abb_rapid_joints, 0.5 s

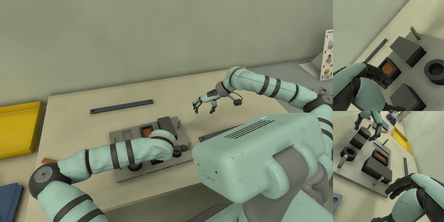R joints 75 84 -48 111 125 -71 7, 509 -224 977, 1 0 -100, 53 85 0, 49, tips 13 10 105, 18 72 105, 3 72 105. L joints 96 49 -70 129 93 -111 128, 450 35 936, 0 0 -100, -99 16 0, 47, tips 13 -10 105, 18 -69 105, 4 -69 105. Torso joints 172. Base. Camera 76 205 1583, 60 -34 -72, -46 -89 3
T_ROB_R: MoveAbsJ [74.6,83.7,-48.3,111.4,124.5,-70.9,6.7], vmax, fine, tool0;
T_ROB_R: g_MoveTo 49.1;
T_ROB_R: Set_thumb [12.8,9.8,104.5];
T_ROB_R: Set_index [17.8,71.5,105.4];
T_ROB_R: Set_middle [3.2,71.6,105.4];
T_ROB_L: MoveAbsJ [96.5,48.6,-70.0,128.9,92.6,-110.8,127.5], vmax, fine, tool0;
T_ROB_L: g_MoveTo 46.9;
T_ROB_L: Set_thumb [12.7,-9.8,104.5];
T_ROB_L: Set_index [17.9,-69.2,105.3];
T_ROB_L: Set_middle [3.6,-69.4,105.3];
Set_torso [172.2];
Set_base [0.0,0.0,0.0];

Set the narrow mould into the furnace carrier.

T_ROB_R: MoveAbsJ [55.7,107.3,-47.5,120.5,122.3,-48.0,0.1], vmax, fine, tool0;
T_ROB_R: g_MoveTo 51.9;
T_ROB_R: Set_thumb [12.8,6.8,104.5];
T_ROB_R: Set_index [17.7,71.1,105.2];
T_ROB_R: Set_middle [4.2,71.6,105.4];
T_ROB_L: MoveAbsJ [102.0,50.5,-67.6,127.5,100.4,-111.1,126.1], vmax, fine, tool0;
T_ROB_L: g_MoveTo 54.0;
T_ROB_L: Set_thumb [12.7,-5.3,104.5];
T_ROB_L: Set_index [17.9,-72.2,105.2];
T_ROB_L: Set_middle [3.6,-72.4,105.3];
Set_base [0.0,0.1,0.0];
